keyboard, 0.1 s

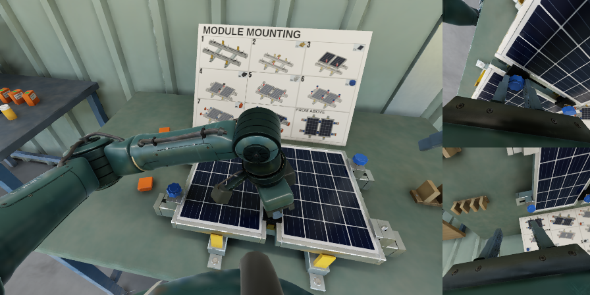R 408 247 270, 8 86 50, -99 1 13, 60. L 109 380 231, 28 96 6, -21 0 98, 30. Base. Head 8 43. Camera 508, 0 68 73, 100 0 0

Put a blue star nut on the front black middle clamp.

L> f1 z14
